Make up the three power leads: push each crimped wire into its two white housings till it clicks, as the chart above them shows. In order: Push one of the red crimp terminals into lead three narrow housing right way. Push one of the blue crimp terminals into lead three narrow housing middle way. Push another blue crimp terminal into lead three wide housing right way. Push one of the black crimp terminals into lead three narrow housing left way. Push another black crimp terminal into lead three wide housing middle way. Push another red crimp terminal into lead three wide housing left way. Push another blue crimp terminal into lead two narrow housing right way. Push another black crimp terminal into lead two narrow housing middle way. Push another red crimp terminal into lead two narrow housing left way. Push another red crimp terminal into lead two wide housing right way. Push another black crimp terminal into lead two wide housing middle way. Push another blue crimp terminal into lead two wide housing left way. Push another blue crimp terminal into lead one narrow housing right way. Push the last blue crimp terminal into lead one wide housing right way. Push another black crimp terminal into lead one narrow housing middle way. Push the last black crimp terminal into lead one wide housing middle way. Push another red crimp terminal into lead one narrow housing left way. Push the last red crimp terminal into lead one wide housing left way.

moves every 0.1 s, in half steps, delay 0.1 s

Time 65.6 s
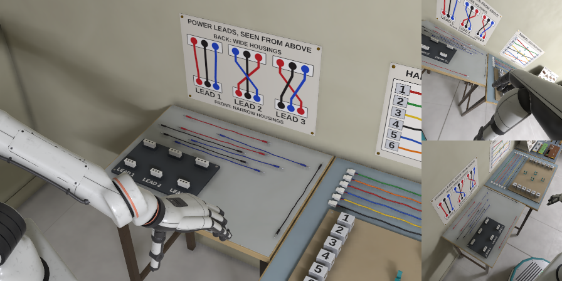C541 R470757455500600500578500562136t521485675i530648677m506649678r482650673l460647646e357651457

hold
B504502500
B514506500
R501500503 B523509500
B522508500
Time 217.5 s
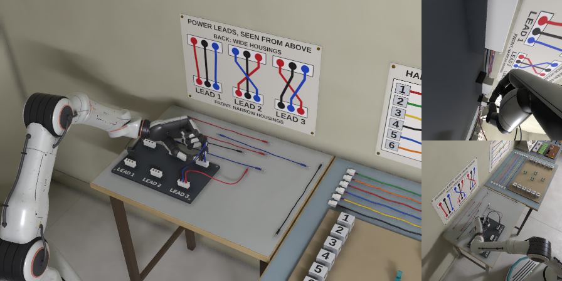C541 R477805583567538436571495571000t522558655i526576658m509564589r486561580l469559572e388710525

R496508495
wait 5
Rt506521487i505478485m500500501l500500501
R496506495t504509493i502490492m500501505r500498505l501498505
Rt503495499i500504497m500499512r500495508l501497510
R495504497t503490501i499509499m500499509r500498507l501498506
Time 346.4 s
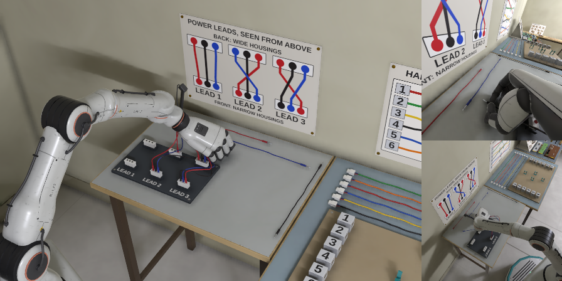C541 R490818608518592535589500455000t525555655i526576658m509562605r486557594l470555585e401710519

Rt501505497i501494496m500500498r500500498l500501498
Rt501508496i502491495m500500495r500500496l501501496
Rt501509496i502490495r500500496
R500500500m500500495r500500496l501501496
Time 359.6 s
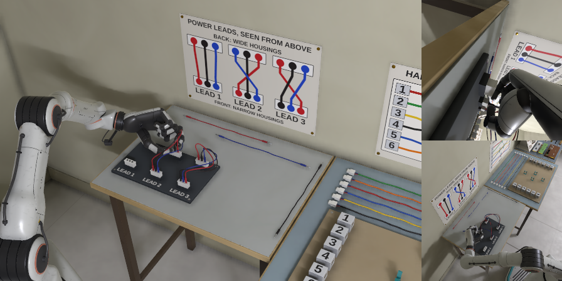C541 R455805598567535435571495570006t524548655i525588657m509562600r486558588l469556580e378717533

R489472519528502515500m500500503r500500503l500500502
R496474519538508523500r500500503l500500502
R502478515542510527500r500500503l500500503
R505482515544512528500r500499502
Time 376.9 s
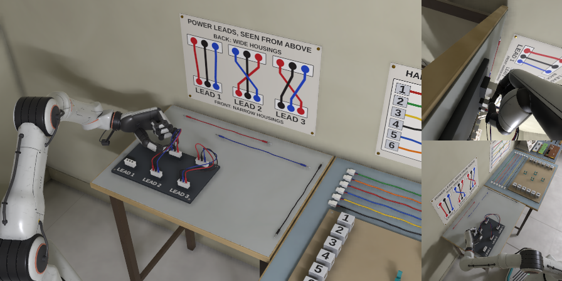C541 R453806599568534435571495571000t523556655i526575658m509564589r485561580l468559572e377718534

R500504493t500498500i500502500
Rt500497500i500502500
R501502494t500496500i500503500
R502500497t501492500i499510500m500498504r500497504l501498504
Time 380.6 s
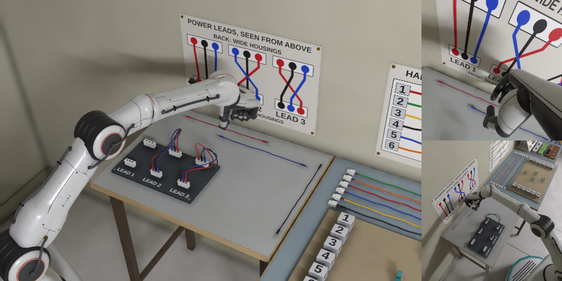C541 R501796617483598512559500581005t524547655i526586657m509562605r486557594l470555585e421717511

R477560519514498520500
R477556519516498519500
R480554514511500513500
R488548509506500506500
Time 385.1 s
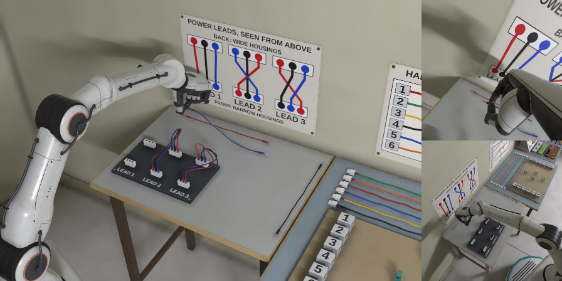C541 R463789632493600506556498583000t525555654i527574657m509564589r486561580l469559573e401704512

R420456524475498464500t502509495
R415454526474498461500
R410450525472496457500
R400452519469496454500
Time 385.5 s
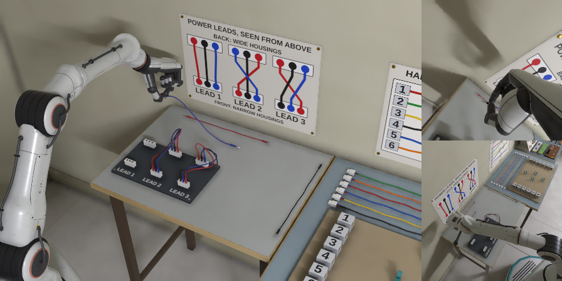C541 R446779637521597489555498584000t525555654i527574657m509564589r486561580l469559573e388701515

R396464498469498451500
R401480471469498451500
R426508437468498453500
R452534408466498452500
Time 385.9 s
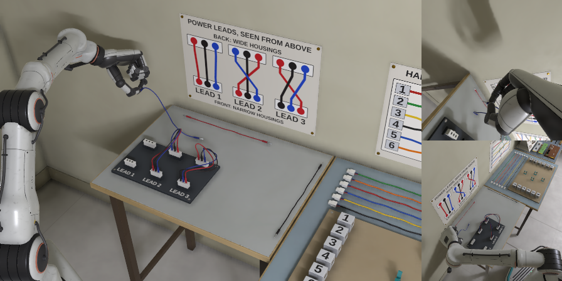C541 R427772633553580471552497586000t525555654i527574657m509564589r486561580l469559573e374702519

R474552396468498453500
R484558395471498459500
R488562395473500463500
R491564399477502468500
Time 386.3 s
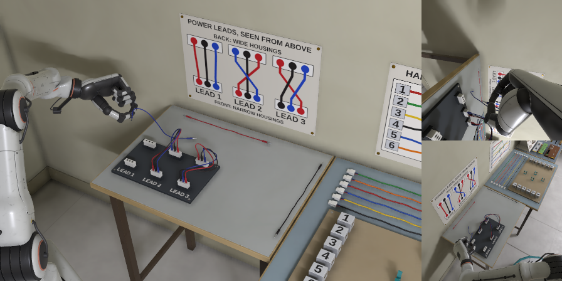C541 R422782611576551459549498587000t525555655i527574657m509564589r486561580l469559573e366698514

R493560407483502478500
R494554420488502488500
R496546437
R495536453
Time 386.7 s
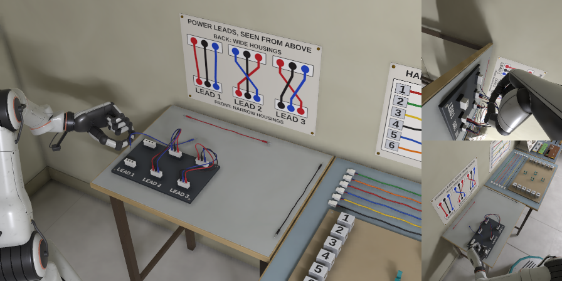C541 R421794592582536455548499588000t525555655i527574657m509564589r486561580l469559573e363697513

R498518476
hold
Ri501492496
Rt501507496i500495497m500500499
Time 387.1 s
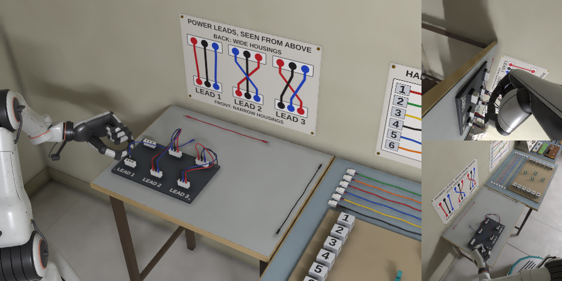C541 R421797588582535455549500587000t525555655i527574657m509564589r486561580l469559573e362697513

Rt501504498i500497499
hold
hold
Rm500500501
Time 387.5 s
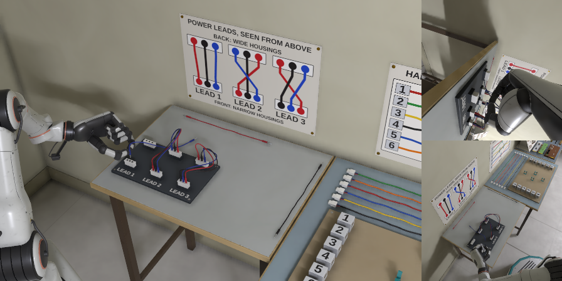C541 R421797588581535454549500587000t525554655i526574657m509564588r486561580l469559573e362697513

R500502496497500493500
R501506494495500490500
R503510495495500492500t501505497
R504508493
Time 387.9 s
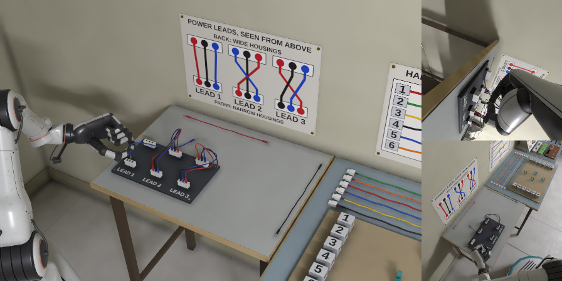C541 R421798587583531453549500587000t525554655i526574657m509564589r486561580l469559573e362699515

R503506495
R502504497
R501504498
R501504498
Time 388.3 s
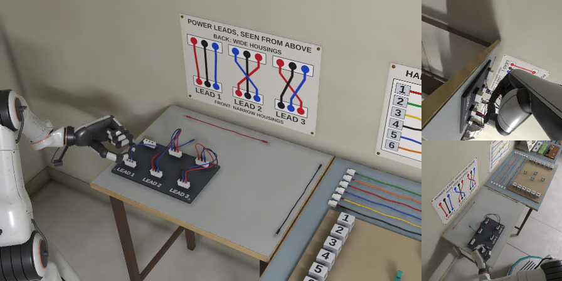C541 R421800586583530453549501587000t525555654i526574657m509564589r486561580l469559573e362700516

R500504500
R499502497
R499502497
R501502498
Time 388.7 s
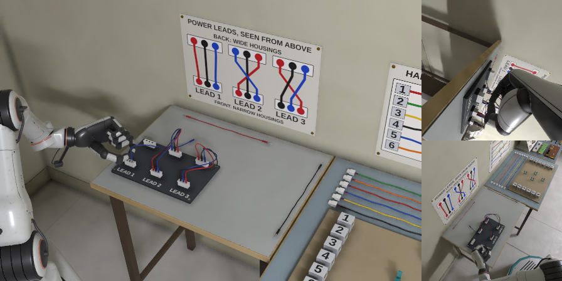C541 R421801586583530453549500587000t525555654i526574657m509564589r486561580l469559573e362700517

R501504498
R501504498
hold
R501502498
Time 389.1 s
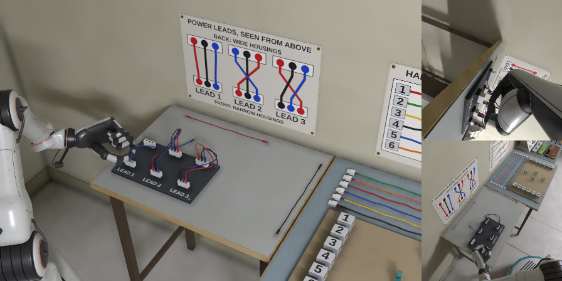C541 R421802587583530453549500587000t525555654i526574657m509564589r486561580l469559573e362701518

Rt501505497i501496498
R501498498t501507496i501495497
hold
hold
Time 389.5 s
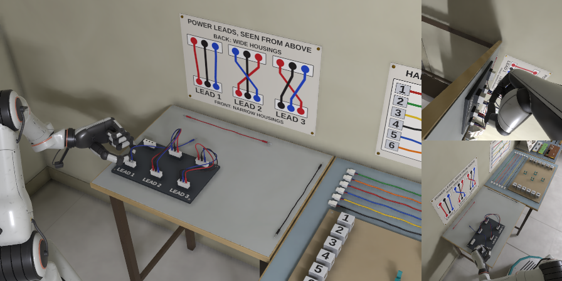C541 R422802587583530453549501587000t525555654i527574657m509564589r486561580l469559573e362701518

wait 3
Rt502508496i501494497
Rt502510495i502492496
R499500497t502511494i502491495
R499502497
Rt502514493i502488494
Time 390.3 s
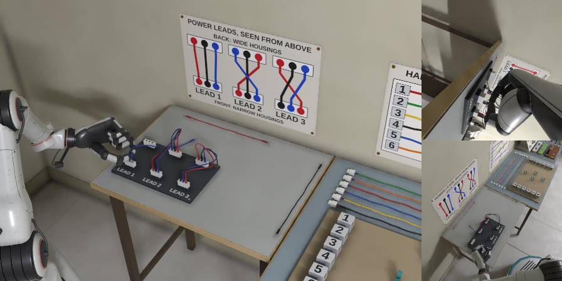C541 R422802587583530453549500587000t525555654i527574657m509564589r486561580l469559573e362701518

Rt502516491i502486492
Rt503518490i502484490
Rt503520488i501481487
R498500496t504521487i501478485
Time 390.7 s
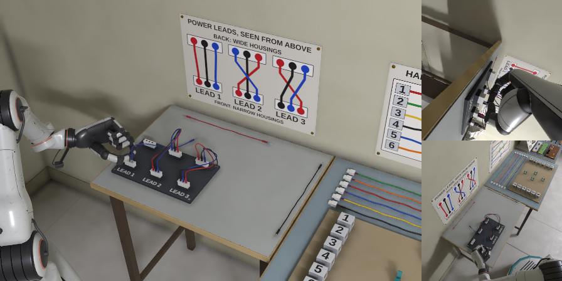C541 R422802587583530453549500587000t525556654i531575658m509564589r486561580l469559573e362701518

Rt506522486
Rt506521487i504479487m500500499
Rt506517490i504483490m500501498r499501498l500501499
Rt505513493i502487493m500501497l500501498
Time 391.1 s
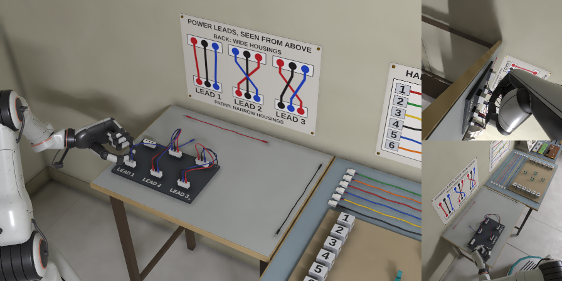C541 R421802587583530453549500587000t523556654i526575657m509564589r486561580l469559573e362701518

R501500498t505510494i502490494m500501499
Rr500501500
R501502498m500499501l501499501
hold
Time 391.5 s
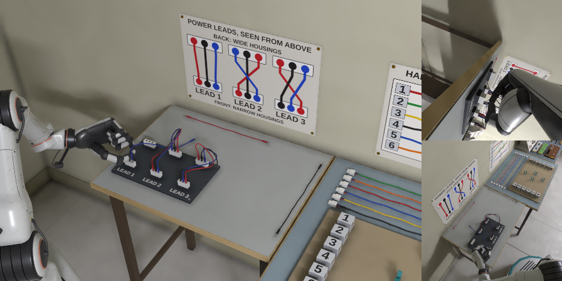C541 R421802587583530453549501587000t524555654i526574657m509565587r485561578l468560571e362701518

Rt504513493i503488493m500499501r500500501
Rt504516491i503486491m500500501
Rt504518490i503483490
Rt504520488i502481487
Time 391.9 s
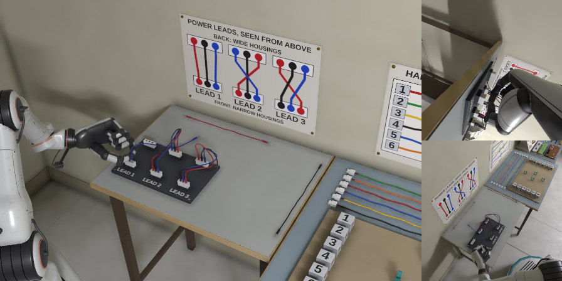C541 R421802587583530453549500587000t526556654i529575658m509564588r486562579l469559572e362701518

Ri503481488
Rt504515491i503486491m500500499r500501499l500501499
R501500498t504511494i502490494m500501499r500501498
R501502498503500499500t504513493i502488493r500500499
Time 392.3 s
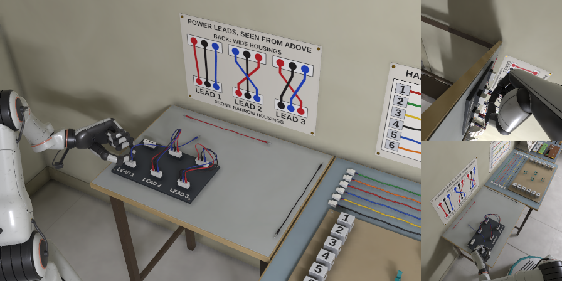C541 R421802587583530453549500587000t525556655i527575658m509564588r486562579l469560572e362701518

R499504497504500498500t504515491i502486491m500500501l501499501
R499504495504500498500t505518490i503483490
R498506492504500498500t504520488i501481487r499500501
R499506490t505522487i500478485
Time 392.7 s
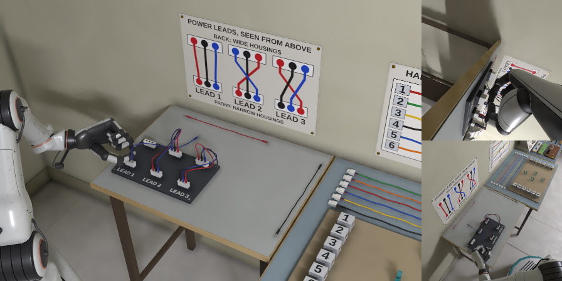C541 R421803587584530454549498587000t524556655i531575658m509564588r486562579l469559572e361701518

R500504493501500498500t507523486i504478485
R501506494501500498500i504478485
R502506497
R502506497
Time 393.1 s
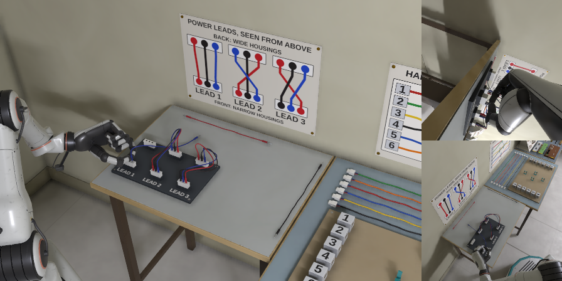C541 R421803586584530455549495587000t523556655i526575658m509564589r485562579l469559572e361702519

R503504495
R501504494
R501506491
R501508491
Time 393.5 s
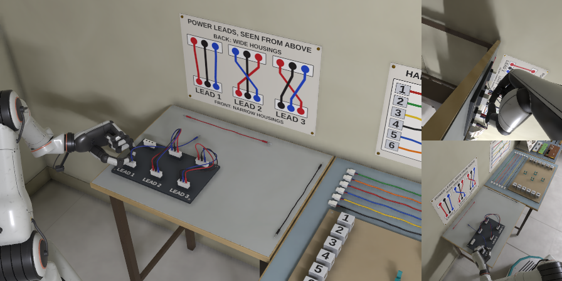C541 R421804586584530455549495587000t523556655i526575658m509564589r485562579l469559572e361702519

hold
R501510494
R503510495
R502512497
